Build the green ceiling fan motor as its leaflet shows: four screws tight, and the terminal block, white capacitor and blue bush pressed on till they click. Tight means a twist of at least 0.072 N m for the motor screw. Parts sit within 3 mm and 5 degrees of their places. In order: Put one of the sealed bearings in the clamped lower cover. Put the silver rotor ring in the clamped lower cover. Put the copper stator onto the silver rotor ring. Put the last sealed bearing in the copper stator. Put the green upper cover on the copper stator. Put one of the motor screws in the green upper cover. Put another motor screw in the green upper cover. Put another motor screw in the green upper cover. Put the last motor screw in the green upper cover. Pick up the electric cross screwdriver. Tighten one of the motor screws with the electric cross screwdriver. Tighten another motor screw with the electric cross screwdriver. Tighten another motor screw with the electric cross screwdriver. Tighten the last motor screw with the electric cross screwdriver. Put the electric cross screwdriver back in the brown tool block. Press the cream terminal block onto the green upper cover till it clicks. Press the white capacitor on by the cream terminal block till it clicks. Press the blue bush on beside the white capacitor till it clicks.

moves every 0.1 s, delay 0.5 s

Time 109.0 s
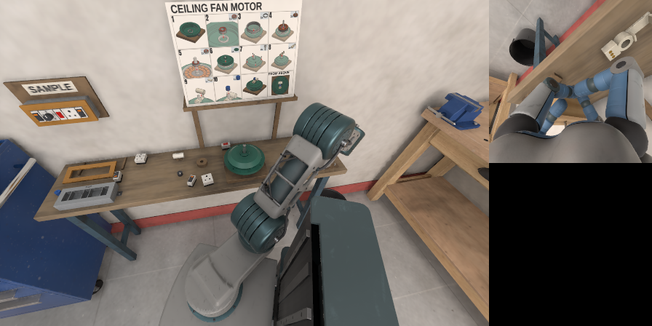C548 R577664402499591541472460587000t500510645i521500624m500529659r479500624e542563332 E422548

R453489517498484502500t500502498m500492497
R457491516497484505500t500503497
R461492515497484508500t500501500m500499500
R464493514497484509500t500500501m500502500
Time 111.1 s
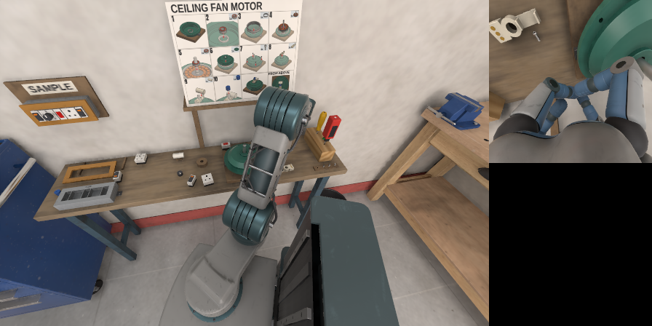C548 R530651419480592535432461563000t500510644i521500624m500528657r479500624e520557339 E422548

Rm500505501
hold
hold
R510500497500504498500m500501500
R521501493501508497500
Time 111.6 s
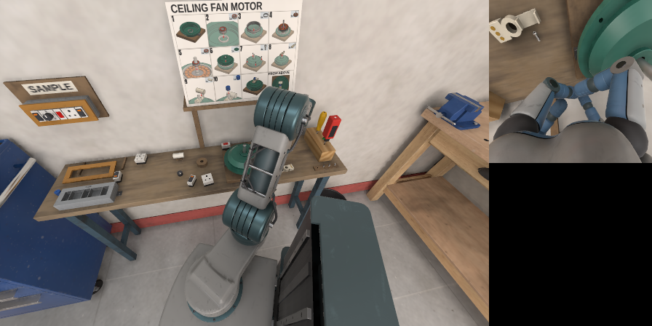C548 R530651419480592535432461563005t500510644i521500624m500535657r479500624e520557339 E422548

R535501489502512496500
R544502486502515496500
R549503485502517496500
R551505485501517497500
R552506484500517500500
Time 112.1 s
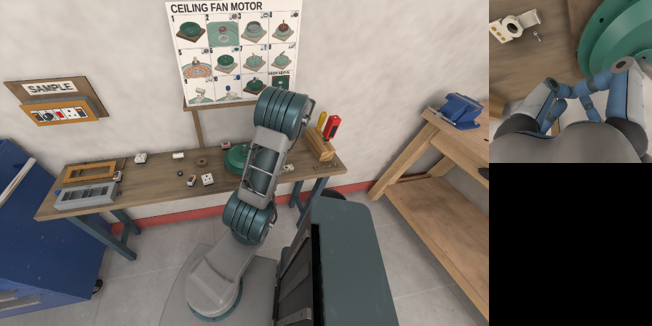C548 R531651418482592535433462564009t500510644i521500624m500539658r479500624e520556338 E422548

R553506485500516502500
R553507485500515503500
R553507485500513505500
R552508485500512507500
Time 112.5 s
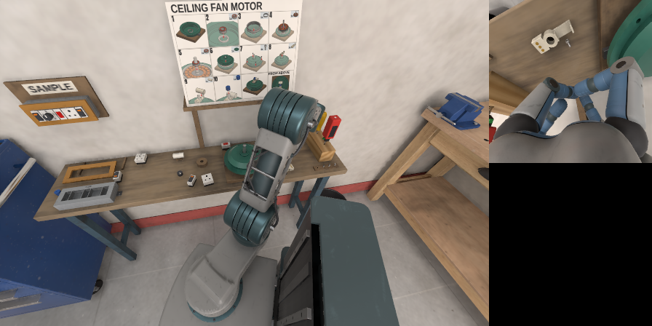C548 R549652413494591540446463575009t500510644i521500624m500539658r479500624e523555334 E422548

R550509485500511508500
R541508488500509508500
R530506491500507507500
R520504494500504504500
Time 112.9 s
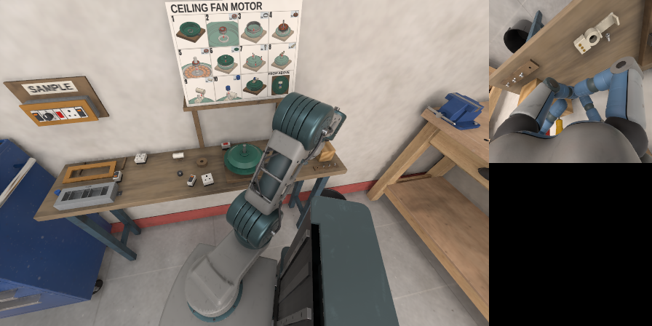C548 R571655407502591540465463586009t500510644i521500624m500539658r479500624e532558333 E422548

R513502496501502502500
R506501499501501501500
hold
hold
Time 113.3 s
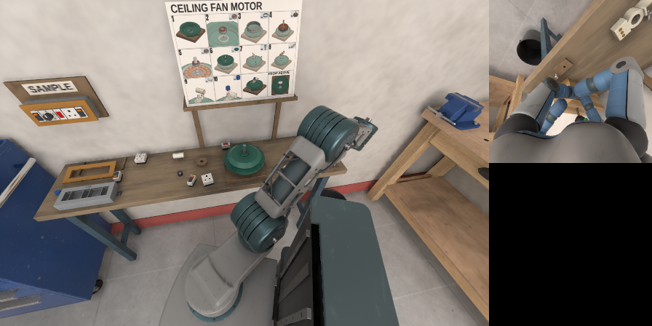C548 R591658401498592540483460590009t500510644i521500624m500539658r479500624e546566332 E422548

R499500500500500500500
hold
hold
hold
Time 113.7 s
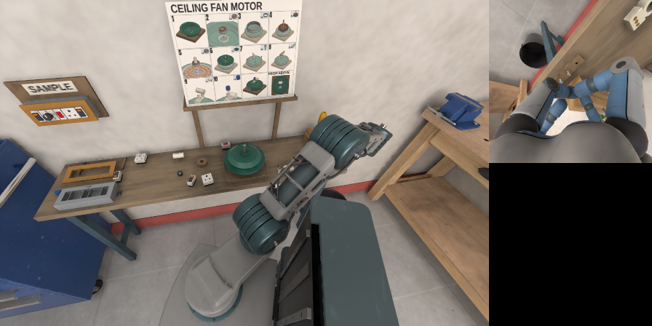C548 R597659399495591540489459591009t500510644i521500624m500539658r479500624e552570331 E422548

R500508499
R500517498
R500523497
R500524497
R500521498
R500516500
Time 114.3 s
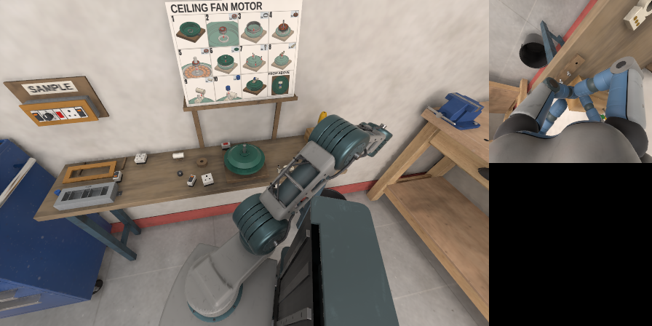C548 R597660399495591540489459591009t500510644i521500624m500539658r479500624e552570331 E422548

R499510501
R499505503
hold
hold
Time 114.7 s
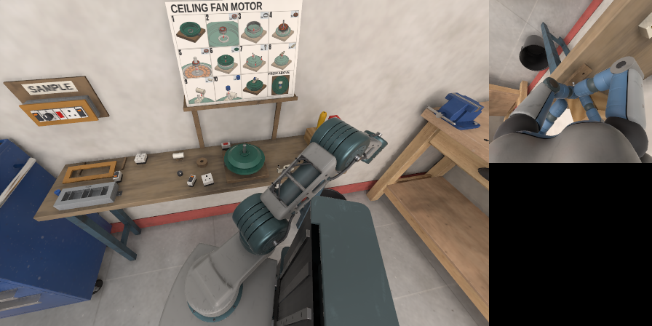C548 R597669398495591540489459591009t500510644i521500624m500539658r479500624e554573332 E422548

hold
Rm500497501
hold
R500500500m500497501
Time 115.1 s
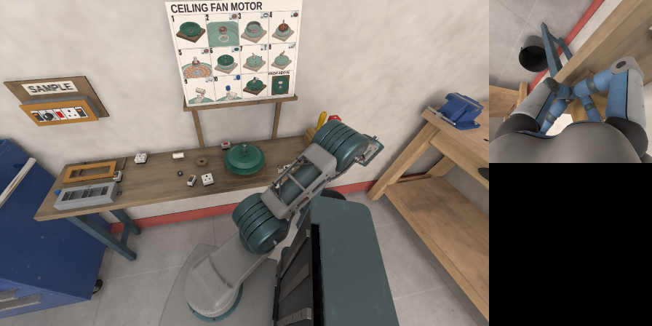C548 R597673399495591540489459591009t500510644i521500624m500539658r479500624e555575333 E422548

Rm500497501
Rm500496500
Rm500496500
Rm500495500
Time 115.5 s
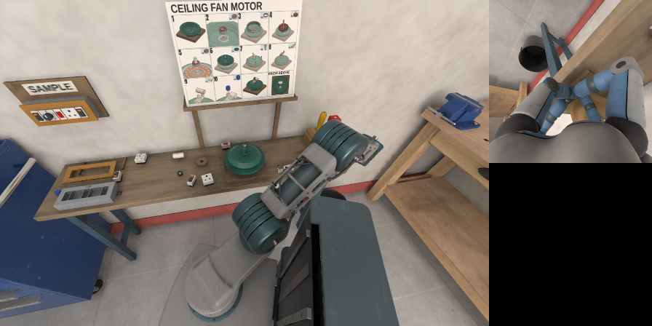C548 R597673399495591540489459591008t500510644i521500624m500538658r479500624e555575334 E422548

Rm500495499
Rm500495499
Rm500494499
Rt500499500m500494499
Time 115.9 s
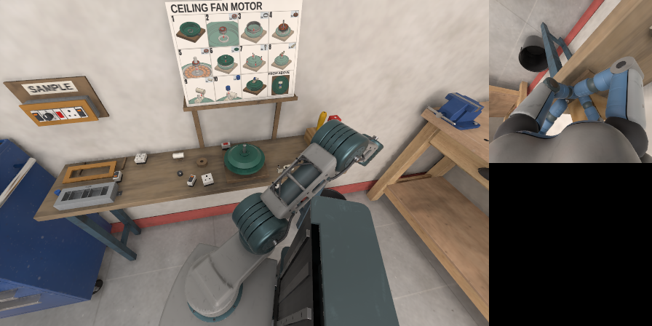C548 R597673399495591540489459591005t500510644i521500624m500534659r479500624e555575334 E422548

Rm500494498
Rm500492498
R500500500m500492497
R500498500t500501500
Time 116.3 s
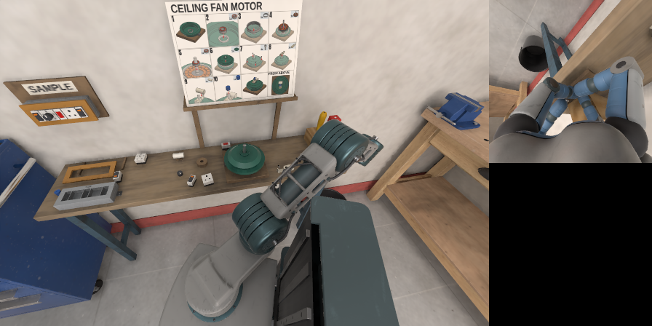C548 R597673399495591540489459591001t500510644i521500624m500530659r479500624e555575334 E422548

R500497500t500502500
R500496500
R500497500
hold
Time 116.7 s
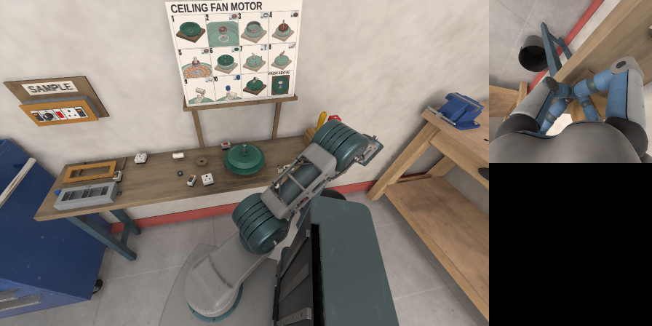C548 R597673399495591541489459591000t500509644i521500624m500528659r479500624e555575334 E422548

Rt500502497m500494499
Rt500503496
Rt500503495m500494498
Rt500504495m500492497
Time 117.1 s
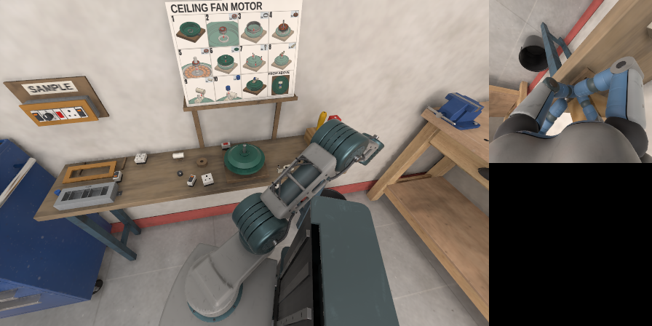C548 R597672399495591540489459591000t500509646i521500624m500527658r479500624e555575333 E422548

Rt500505496
R500499500t500504498m500492497
R499493500
R496486501500499499500e496491495
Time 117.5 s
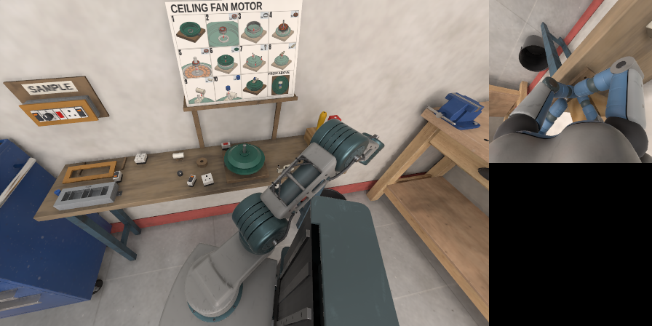C548 R597671399495591540489459591000t500509644i521500624m500528659r479500624e555574333 E422548

R483484505500497496500
R468485509500494494500
R454484514500491491500
R450484515500490490500
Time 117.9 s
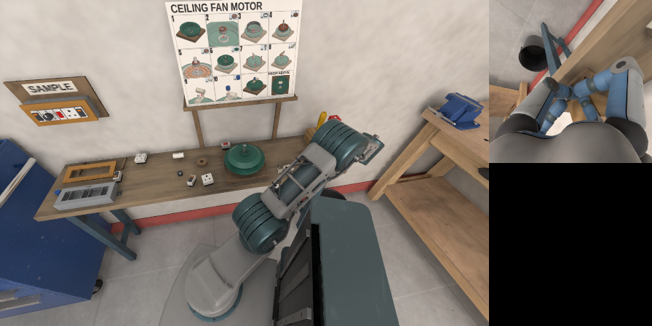C548 R597671399495591540489459591000t500511643i521500624m500528659r479500624e555574333 E422548

R448484515500489490500
R448485516500488491500
R448485516500487494500
R448486515500486497500
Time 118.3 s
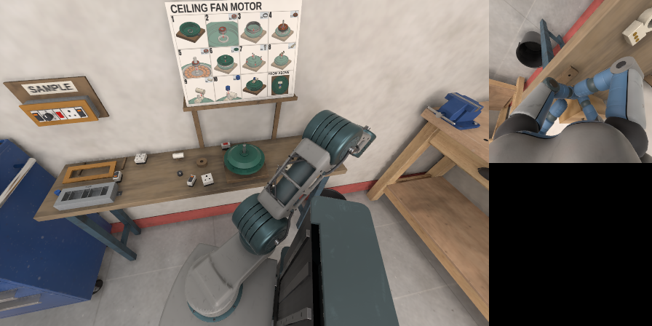C548 R588665402498591541481460590000t500511643i521500624m500529659r479500624e549568333 E422548

R449488515499484500500
R449490516499483503500
R454491515499483506500
R458493513498483508500
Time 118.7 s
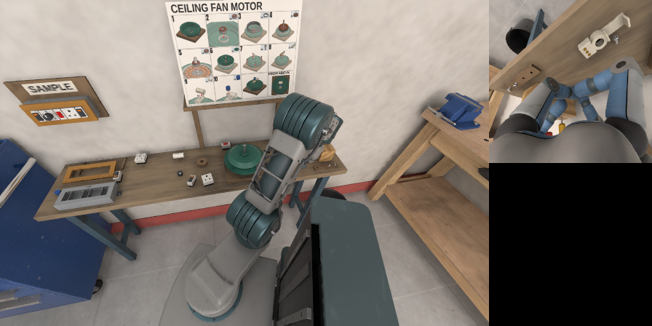C548 R567658408504591542461463585000t500511643i521500624m500529659r479500624e531558334 E422548

R460494513498483510500
R460494513498483510500
R462494513498484510500
R464496512498485509500
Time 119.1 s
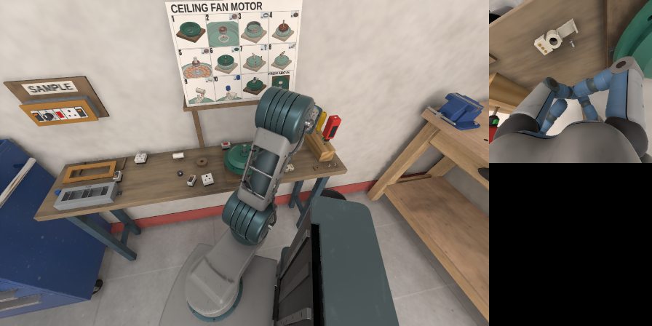C548 R545653415494591541444463574000t500511643i521500624m500529659r479500624e521555335 E422548

R472504509499488508500
R482512506500491506500
R492514503
R497511501500499501500
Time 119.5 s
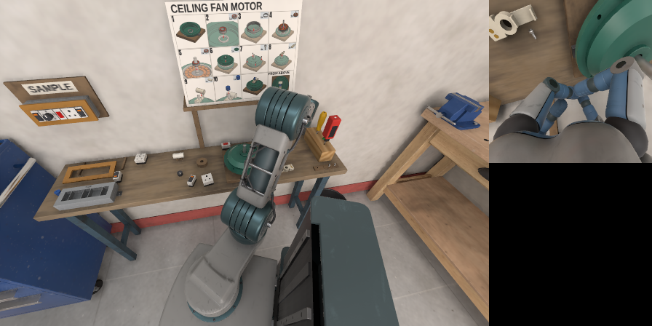C548 R527651420474590534432457560000t500511643i521500624m500529659r479500624e521557340 E422548

R499506500e504503500
hold
hold
hold
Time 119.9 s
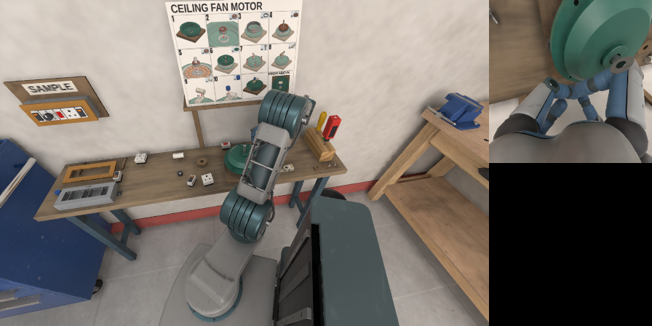C548 R517653423460588527428452550000t500511643i521500624m500529659r479500624e523563347 E422548

hold
hold
hold
R501504500
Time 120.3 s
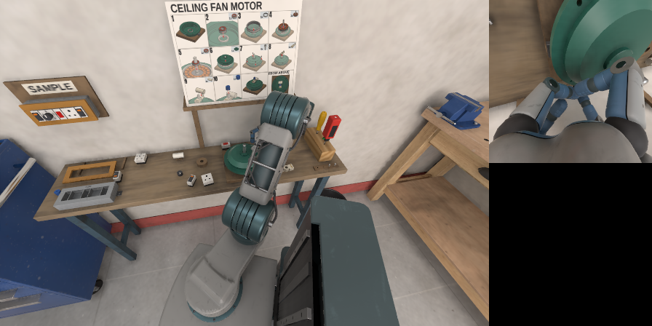C548 R516655423460588527428452550000t500511643i521500624m500529659r479500624e524564348 E422548

R501507500
R501508500
R500505500
R499503500
R499502500
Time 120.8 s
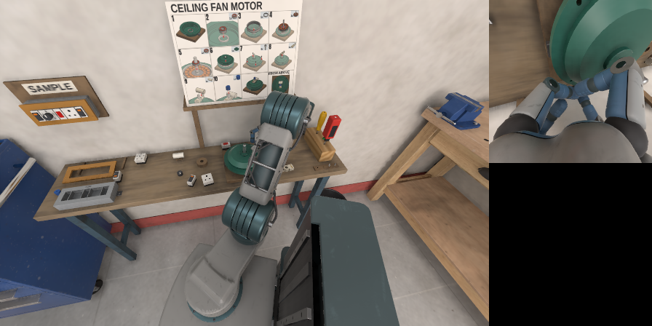C548 R516655423460588528428452550000t500511643i521500624m500529659r479500624e524564348 E422548

R499502500
R500502500
R500502500
R500502500
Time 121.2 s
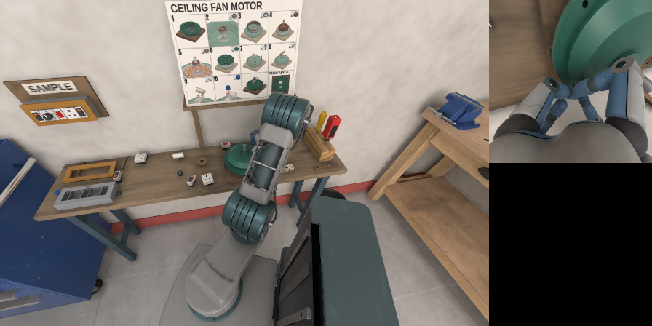C548 R517658423460588527428452550000t500511643i521500624m500529659r479500624e525565349 E422548

hold
hold
hold
R500501500
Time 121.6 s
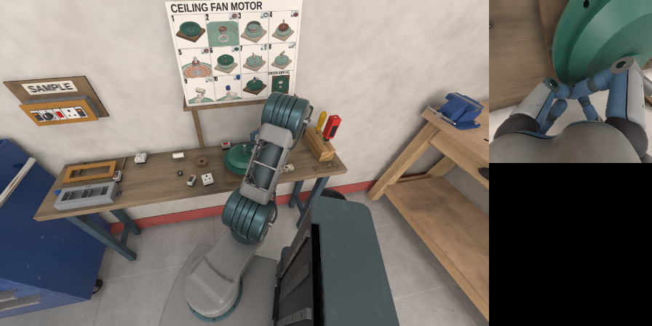C548 R516659424460588527428452550000t500511643i521500624m500529659r479500624e525565350 E422548

hold
R500502500
R499502500
hold
Rt500498502m500493498
Rt500498503
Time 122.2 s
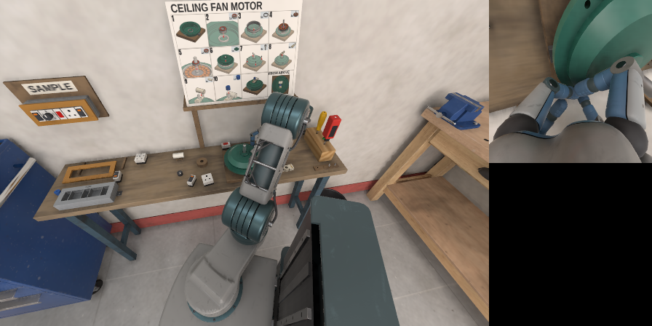C548 R516659424460588527428452550000t500511643i521500624m500529659r479500624e525565350 E422548

Rt500497503
Rt500499502
Rt500502499m500503499
Rt500504496
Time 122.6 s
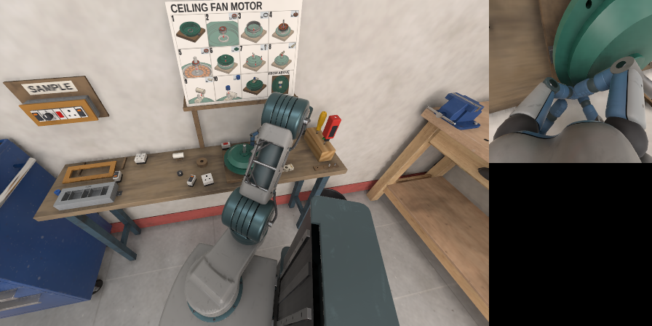C548 R516660424460588528428452550000t500511643i520500624m500529659r479500624e525566350 E422548

Rt500506494
Rt500505494m500504500
Rt500504495m500505500
Rt500500499m500506501
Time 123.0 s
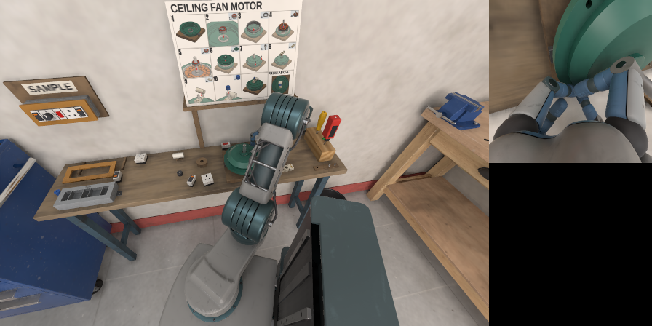C548 R516660424460587528428452550000t500507647i520500624m500527659r479500624e525566350 E422548

Rt500497503
Rt500496504
Rt500497503
hold
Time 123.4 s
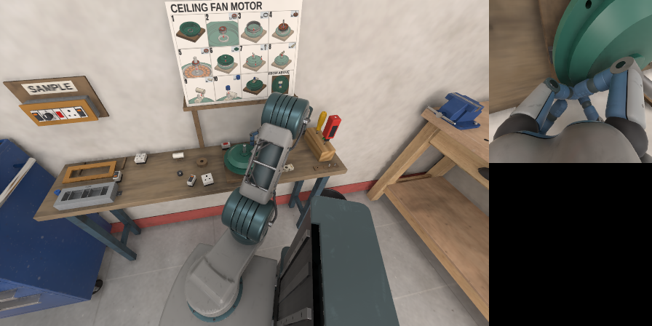C548 R516660424460588527428452550000t500513642i520500623m500531658r479500624e525566350 E422548

hold
R501493499t500500501
R503486498
R509478497501503499500
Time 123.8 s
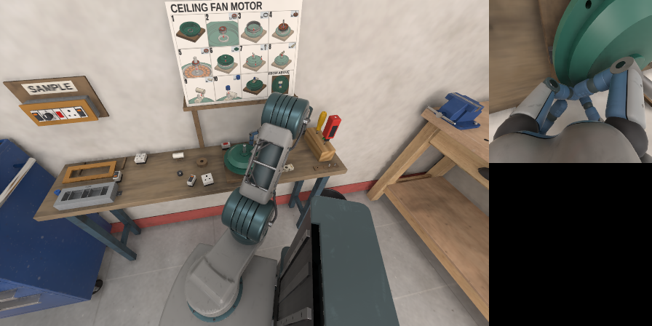C548 R516660424460588527428452550006t500511642i520500623m500536659r479500624e525566350 E422548

R516476496501506497500m500501499
R526482492501511495500m500502499
R534491490501515493500m500502499
R539496489501517492500
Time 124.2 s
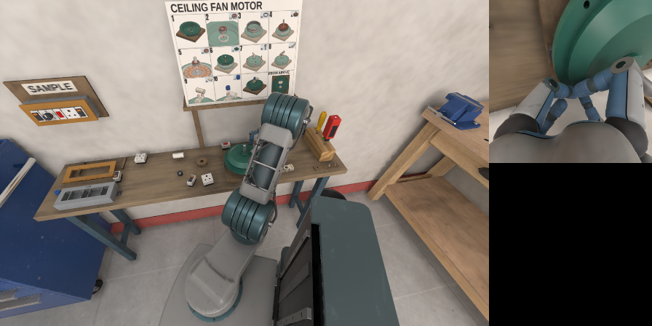C548 R516658423460588527428452550008t500510644i520500624m500537659r479500624e525565350 E422548

R540496489501517491500
R540496489502517491500
R540496488502517491500
R544497488501518493500
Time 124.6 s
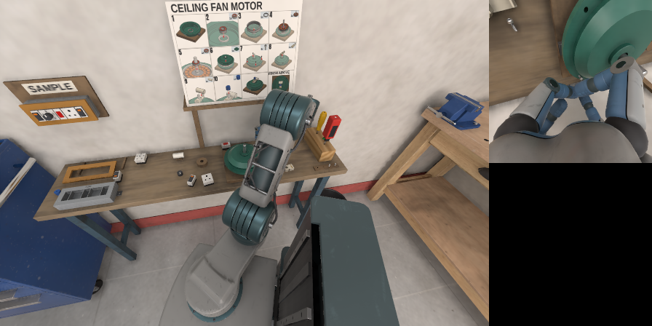C548 R525650421468589533432454557009t500510644i520500624m500538658r479500624e524561344 E422548

R548498487500518494500
R551500487500517497500
R552500486500516499500
R553501486500515502500
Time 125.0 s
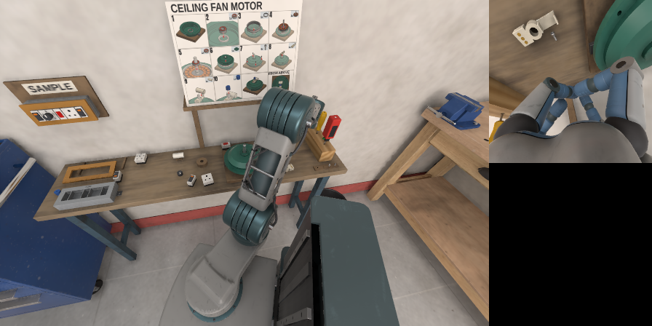C548 R542649417488591541443460572010t500510644i520500624m500539658r479500624e522556336 E422548

R554502486500514504500e531510496
R555504486500512506500
R554505485501511507500
R552506486501511508500
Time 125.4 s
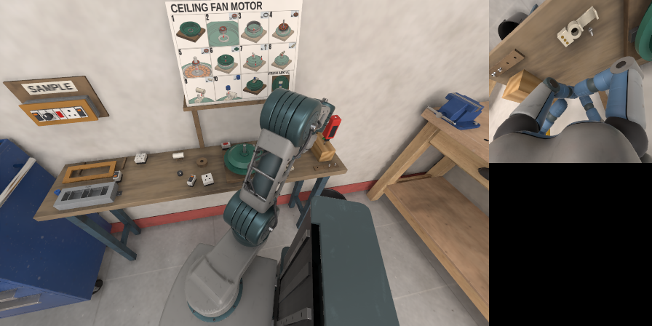C548 R563648411504591542460463584010t500510644i520500624m500539658r479500624e523555332 E422548

R548509487500511508500
R535516491500509507500
R519521495501507505500
R507518498501505503500
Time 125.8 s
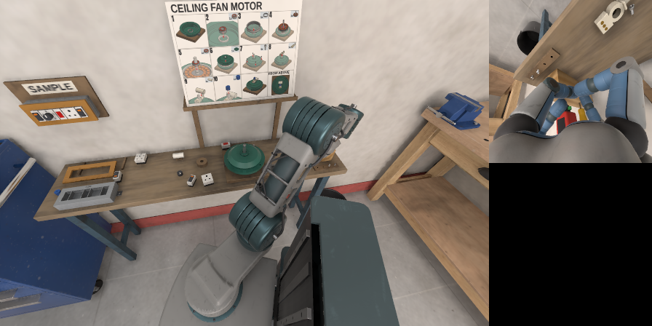C548 R585650405505591541479461590010t500510644i520500624m500539658r479500624e536559332 E422548

R502512499501503502500
R500506500500502501500
hold
hold
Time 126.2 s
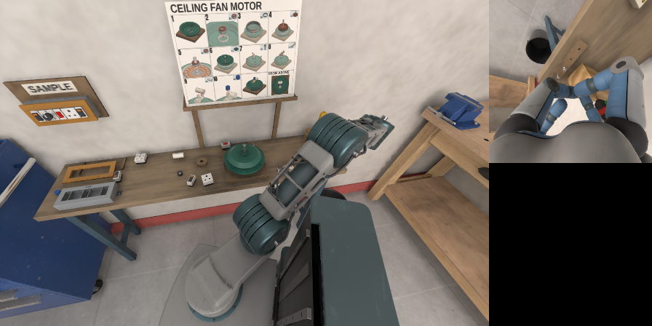C548 R602655401501592540496460592010t500510644i520500624m500539658r479500624e551569331 E422548

R500500500
hold
hold
hold
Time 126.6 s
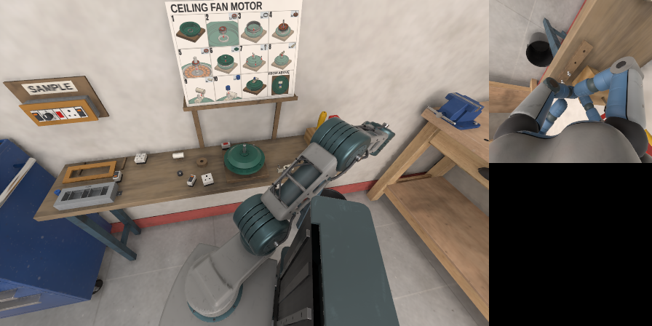C548 R604659401500591540502460591010t500510644i520500624m500539658r479500624e554572332 E422548

R500508499
R500517498
R500523497
R501524497
R501521498
R500516499
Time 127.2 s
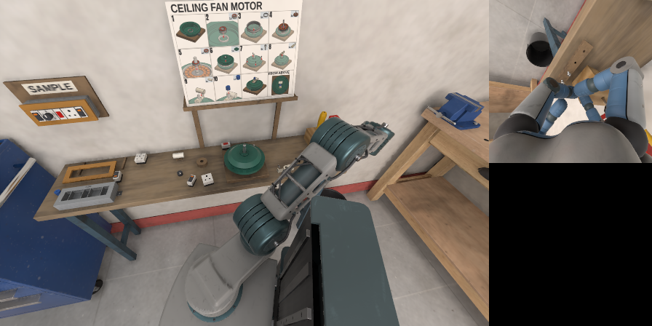C548 R604659401501591540502460591010t500510644i520500624m500539658r479500624e554572332 E422548

R500510502
R500505503
R500502503
hold
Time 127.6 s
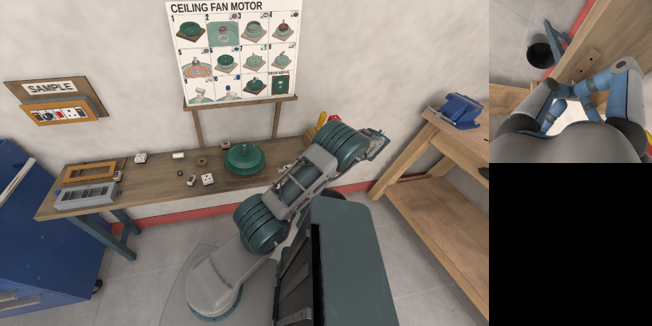C548 R604668400500591540502460591010t500510644i520500624m500539658r479500624e556575333 E422548

hold
hold
Rm500497501
hold
